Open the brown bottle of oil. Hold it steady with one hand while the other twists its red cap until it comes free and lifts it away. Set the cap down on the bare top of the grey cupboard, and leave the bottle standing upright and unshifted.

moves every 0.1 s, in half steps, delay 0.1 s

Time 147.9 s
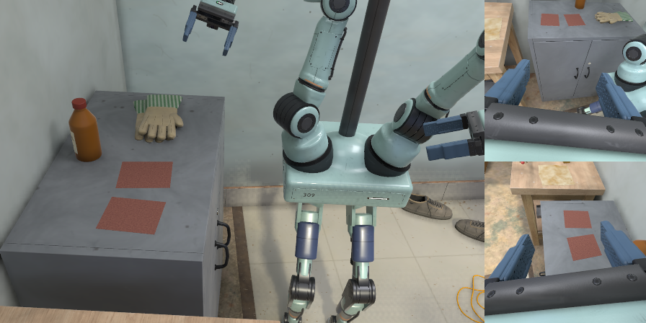C537 R480618533478549415405471508094e566600570 L598632453411540520525508596094e655604516

hold
R494506501500502500500
R484514501498504498500
R464534502495510497500
R440554502491518495500
R414576505487524494500
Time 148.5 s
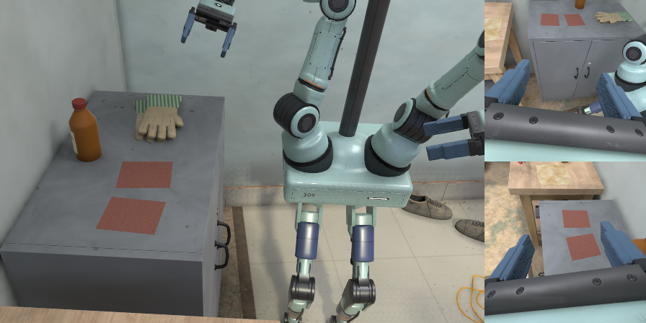C537 R478620533477548415405472510094e565600570 L598632453411540520525508596094e655604516

R393592506484530491500
R381604506482534491500
R375610507482536491500
R373614507480536491500
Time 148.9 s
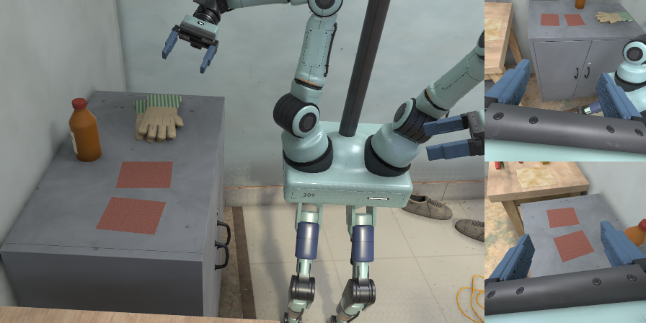C537 R463633533467542416406478526094e556598571 L598632453411540520525508596094e655604516

R371614508480536491500
R371616508481536493500
R370616508481538493500
R373614507481536493500
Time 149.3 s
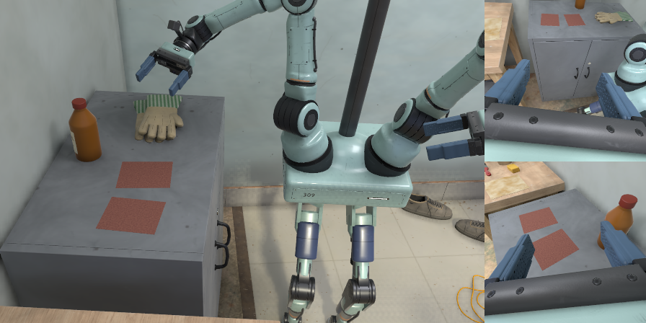C537 R443651534453535419412486545094e538598573 L598632453411540520525508596094e655604516

R375610507481536495500
R383604506483534495500
R393596506485530496500
R414580505487526496500
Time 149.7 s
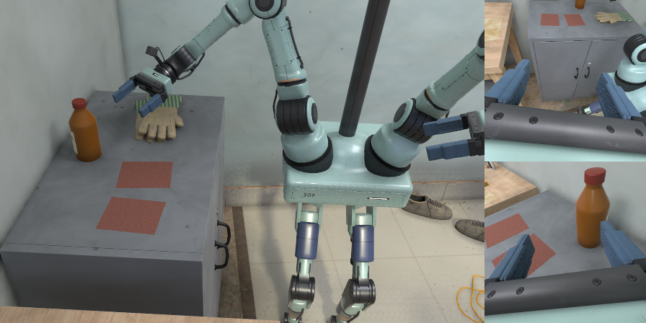C537 R424668535439528425421494562094e518605578 L598632453411540520525508596094e655604516

R438560503489518498500
R460538501494512499500
R480520501
hold
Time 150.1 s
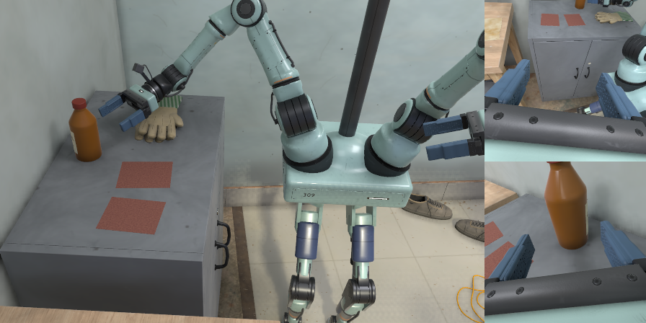C537 R412679536432524431429500570094e507614586 L598632453411540520525508596094e655604516

hold
hold
hold
R490500491
R481498483
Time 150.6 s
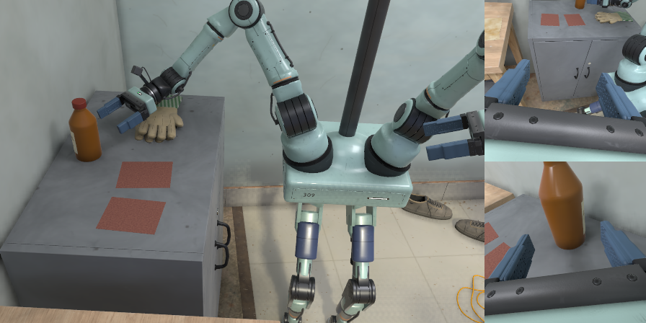C537 R411680536431524432430500571094e506615586 L598632453411540520525508596094e655604516

R462502466
R447506450
R437512440
R434518434
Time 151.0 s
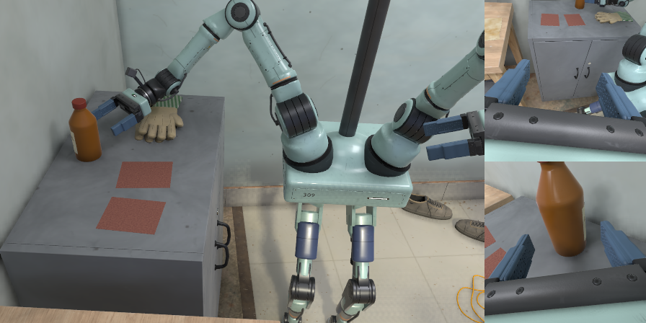C537 R406680532431524432430500571094e502617586 L598632453411540520525508596094e655604516

R439520439
R446518448
R461512462e464524482
R473508474
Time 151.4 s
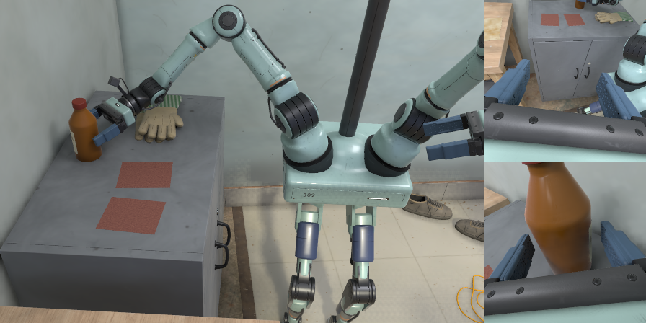C537 R397683522431524432429500571094e493624584 L598632453411540520525508596094e655604516

hold
hold
hold
R500500500500500498492
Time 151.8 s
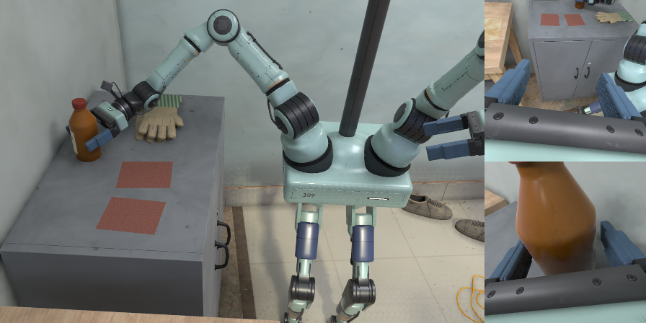C537 R393684519431524432430500571094e490626582 L598632453411540520525508596094e655604516

hold
R500500500500500500492
hold
R500500500500500500492
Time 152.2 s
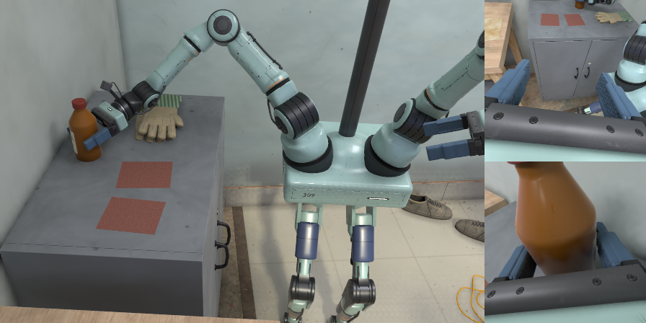C537 R393684519431524432430500571078e490625582 L598632453411540520525508596094e655604516

hold
R500500500500500500492
hold
R500500500500500500492
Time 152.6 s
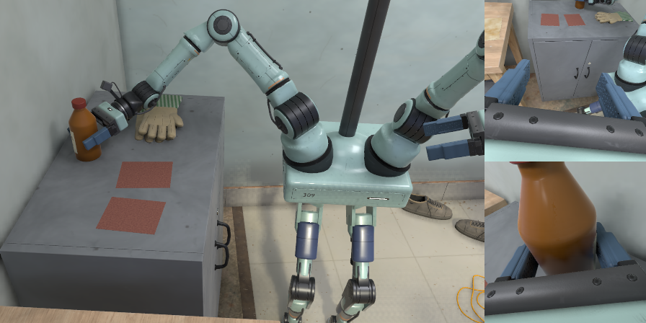C537 R393684519431524432430500571073e490626582 L598632453411540520525508596094e655604516

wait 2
R502492502 L493500497490504500492
R505482503 L487502494480510499474
R509462505 L474504490457522499500
R514446502500498500500 L463508486437532499488
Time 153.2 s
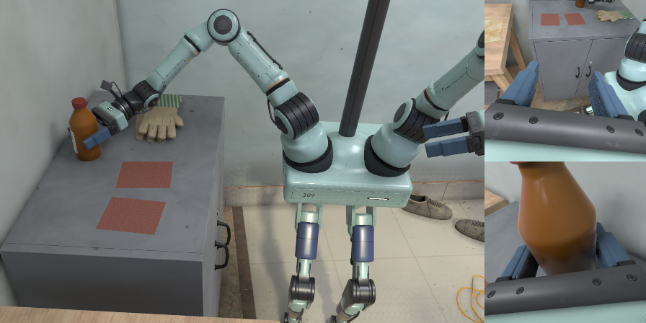C537 R393683519431525432430500571073e491625582 L597632453411541520527512596068e655604516

R528438483500492500500 L450510482416544498500
R544442460500484500500 L442512480402554498500
R564458424500472500500 L436512481396562498500
R581472395500462500500e510472466 L436512481394568498500
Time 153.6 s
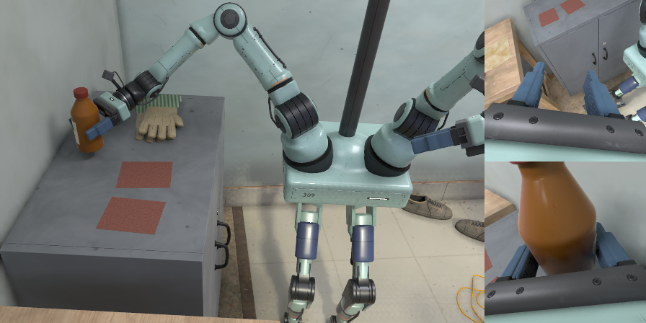C537 R397675517433525430427500569073e495619579 L590634450416550520545546576056e652604512

R600486373500452500500e502480463 L434512483396572496500
R611494365500448500500e498486464 L437514486398576495500
R621498366500446500500e496488464 L437514490400580495500
R629498374498446500500e496490466 L440514494404584494500
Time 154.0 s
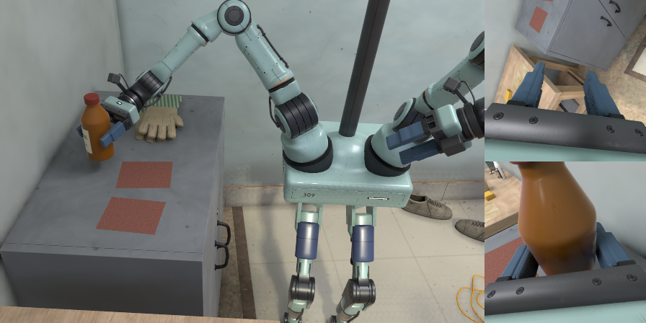C537 R411671500451525416414500551073e497615574 L580636447424563518565573519056e647605508

R636498381500446500500 L441512498406588496500
R642500391500446500500 L443516500410592493500
R649500399500444500500 L444516504413594493500
R655500409500444500500 L446516505417596492500
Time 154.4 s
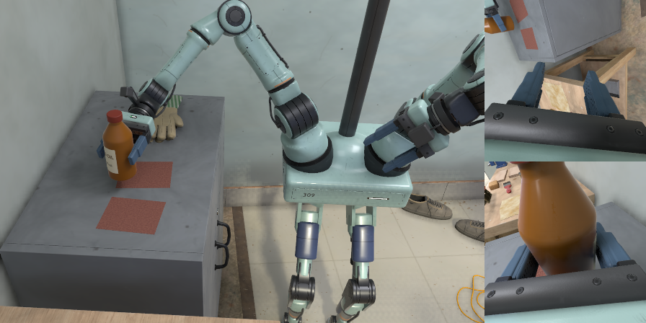C537 R431671480477524406403500524073e496613568 L571638447435574516560563451056e641606504

R660498418500442500500 L447516509421600491500
R666498429500442500500e504488463 L449516513425604490500
R670498440500440500500e504488463 L450516517429606490500
R674498452500440500500e504490463 L453518520433608487500
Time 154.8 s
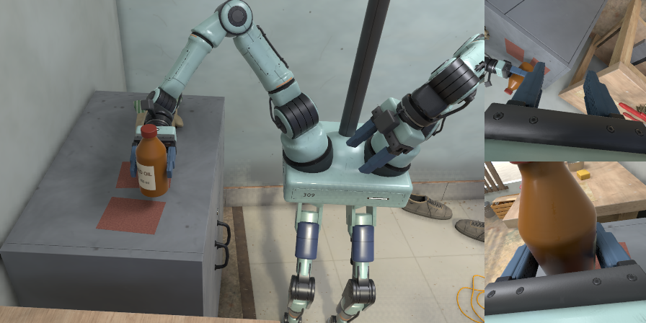C537 R456671466507525403400500493073e496612564 L562640448447583513522529407056e635608501

R674500464500438500500e504492467 L455518522437610486500
R676500476500438500500e504492467 L456518526443612485500
R679500490500436500500 L458518529447614485500
R677500502500436500500 L461518533451616484500
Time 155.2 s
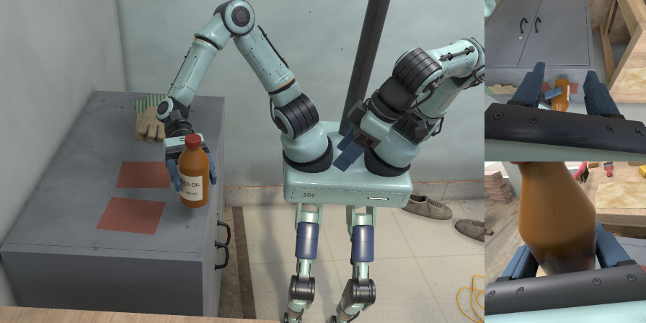C537 R484671459538525411408500461073e497610558 L555643451460591510465495407056e628609499

R673512515500436500500 L462518537455618483500
R665528527500436500500 L464520541460620482500
R652552537500440500500e479514451 L467520542464622482500
R639574543500442500500e453536453 L469520546468622481500
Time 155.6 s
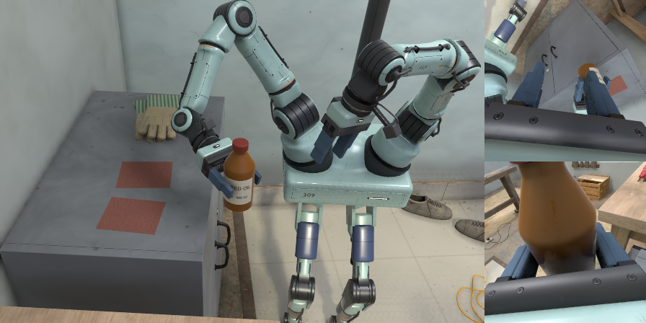C537 R511673460566525429427500432073e498609552 L549646457474596507416481449056e620610498

R624586546500448500500e433556465 L472520547472622480500
R605590545500454500500e423570466 L470520552478622479500
R579576537500464500500e436564472 L468526552482612479500
R555556527500474500500 L462530549486598480500
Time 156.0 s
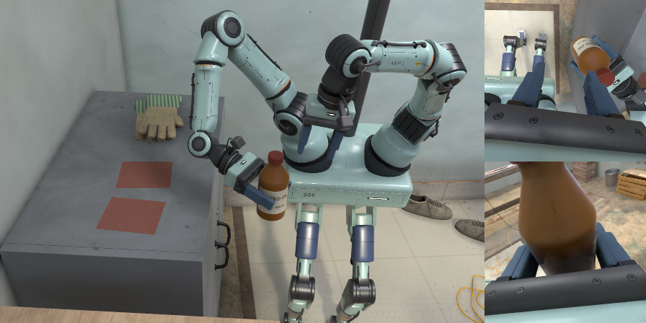C537 R532685467584524451450500414073e489616547 L544649464488599504402488515056e613612498

R531532517 L456536542491574485500
R516514509 L451538535494550489500
L456532526497528494500
L464526516
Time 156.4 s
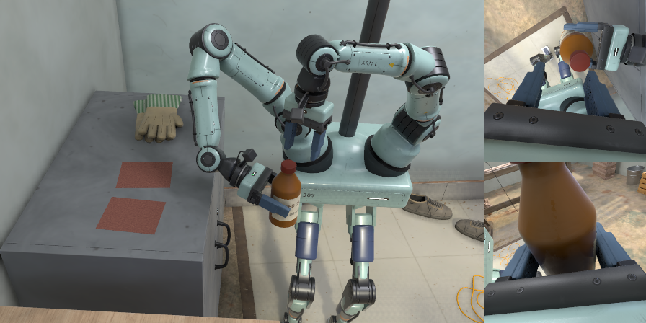C537 R539692471589524461460500409073e483622544 L538655471499600500418499558056e605615498

L479516510
hold
L496504501
hold
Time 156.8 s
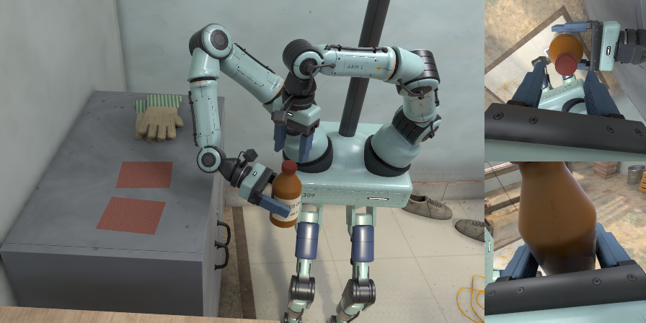C537 R539692471589524461460500408073e483622544 L533658473500600500422500563056e602616498

hold
hold
L500510500
L500522500500500500496
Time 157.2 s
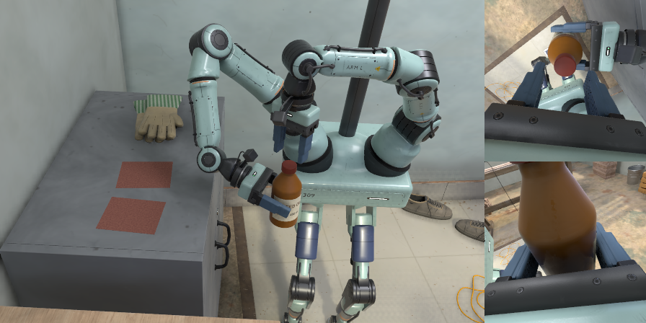C537 R539692471589524461460500408073e483622544 L533658473500600500422500562056e602616498

L500540500
L500550500500500500496
L500548500
L500538500
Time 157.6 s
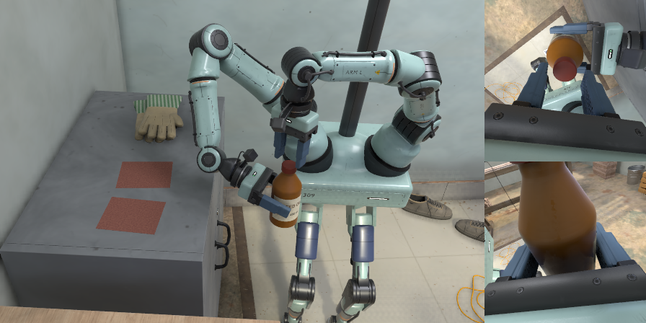C537 R539692471589524461460500408073e483622544 L533663473500600500422500562048e603617497

hold
L502510500500500500460
L500504502500500500460
L500502502500500500490
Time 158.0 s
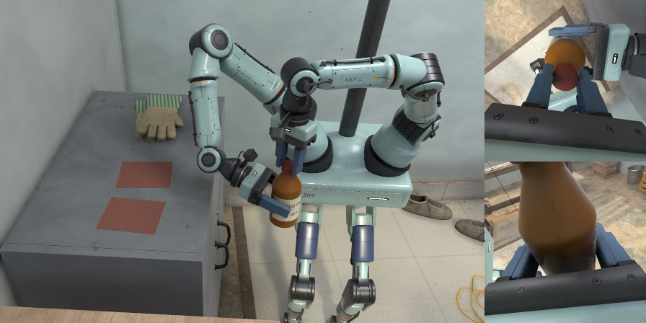C537 R539692471589524461460500408073e483622544 L533668473500600500422500562035e604617496

L500502502500500500490
L500502500500496500490
L500502500500478500500
L500500500502452500500
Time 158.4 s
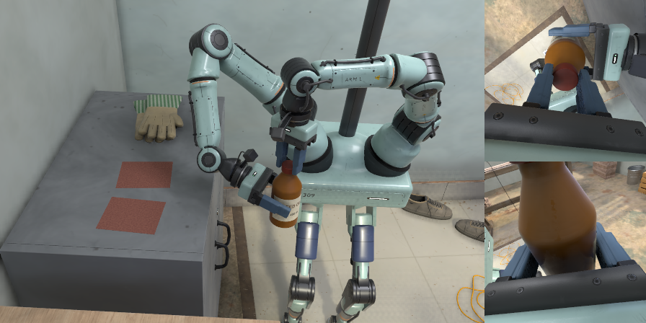C537 R539693471589524461460500408073e483623544 L533668473500600500422500562035e604617497

R500498498 L500500500500414500500
L500500500500380500500
L500500500500358500500
L500500500500350500500
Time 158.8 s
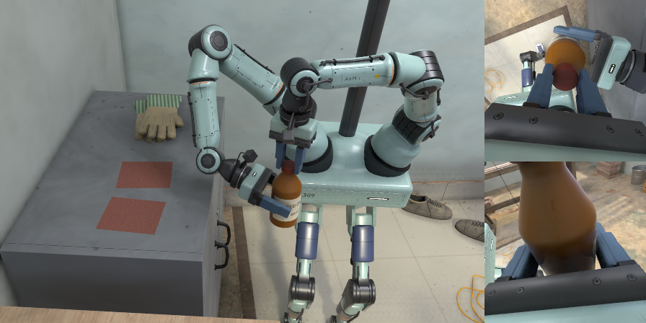C537 R539693471590524463462500407073e483623543 L533668473500600500405500533035e603616498

L500500500500350502500
L498500502500352502500
L498500502500352502500
L498500502500350500500
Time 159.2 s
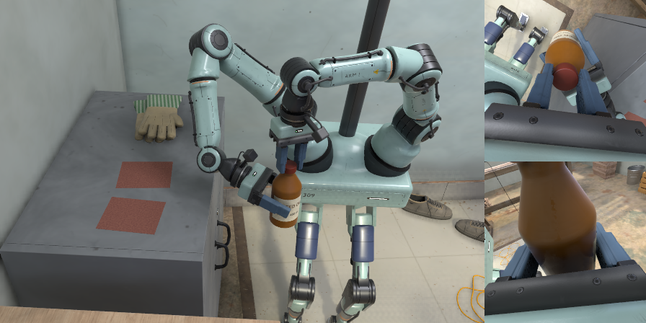C537 R539693471589524461460500409073e483623544 L533667473500600500411500454035e602614501

L498500500500350502500
L498500500500350502500
L498500500500352502500
L498500500500352502500
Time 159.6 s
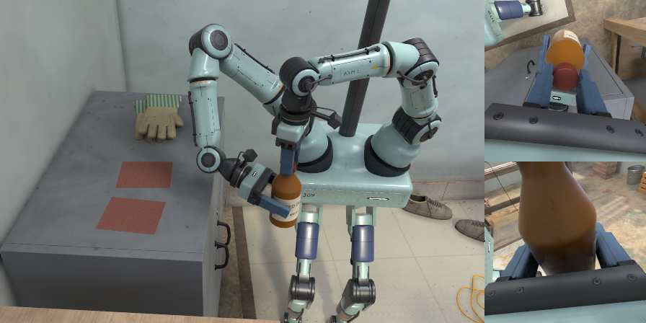C537 R539693471589524461460500408073e483623544 L533667473501600500472500404035e601612505

L498500500500350502500
L498500500500350502500
L500500500500350502500e487488529
L500500498500350502500
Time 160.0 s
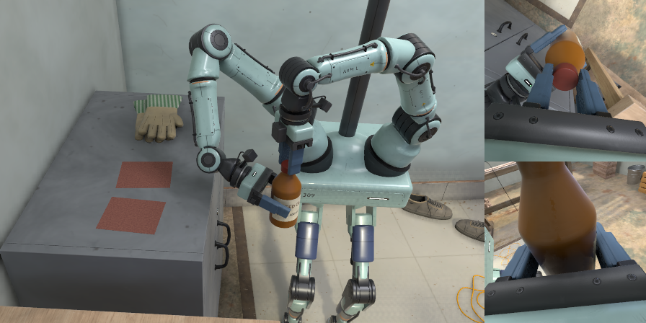C537 R539693471589524461460500408073e483623544 L533667473501600500550500413035e599611508

L500500498500350502500
L498500498498352500500
L500500498498352500500
L500500500498352500500
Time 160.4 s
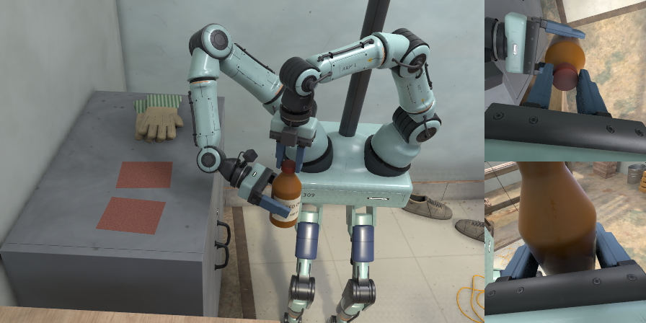C537 R539693471589524461460501408073e483622544 L533667473500600500597500476035e597610512

L500496498498350500500
L500494498500350500500
L500490498500350500500
L500490500498350500500
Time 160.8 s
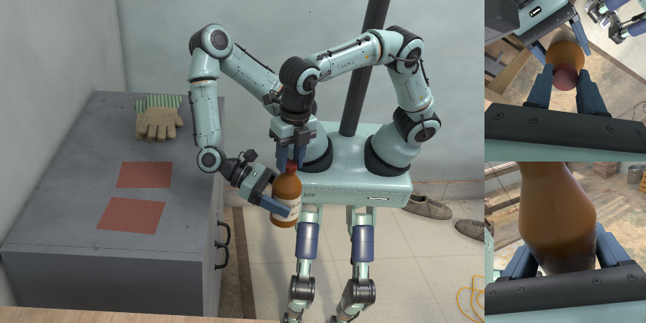C537 R539692471589524461460500408073e483622544 L533667473500600500584499554035e594609516

L500490500498352500500
L500492500498354500500
L500496500500368500500
L500496498500386500500
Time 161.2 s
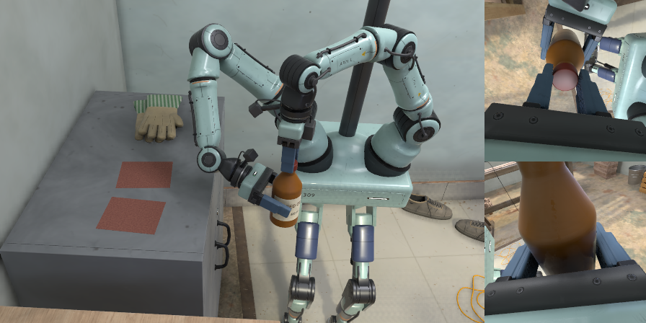C537 R539692471589524462461500408073e483622543 L533666473500600500521500598035e592609519

L500498500500424500500
R500500500500500500500
hold
hold
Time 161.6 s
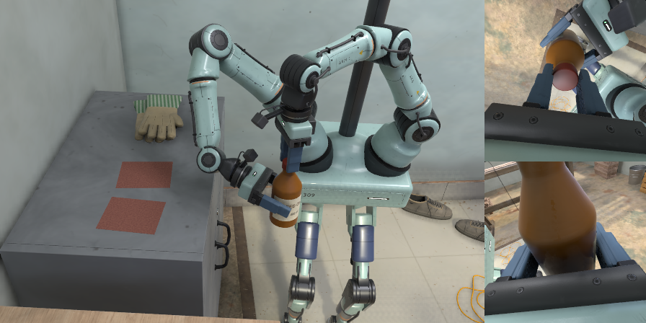C537 R539692471589524462461500408073e483623543 L533665473500600500472500596035e590609522

hold
hold
L500498500500500500513
hold
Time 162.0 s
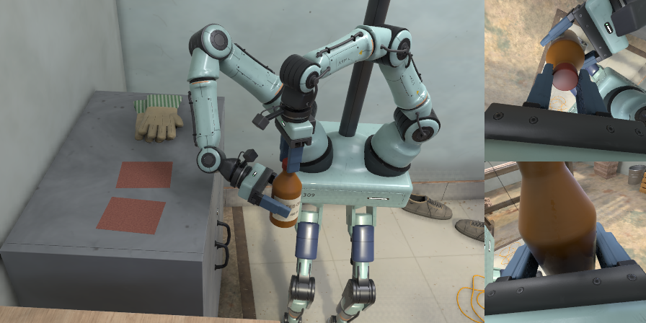C537 R539692471589524462460500408073e483623544 L533665473500600500469500595035e590609522

hold
hold
L500500500500500502500
L498500500497500509500
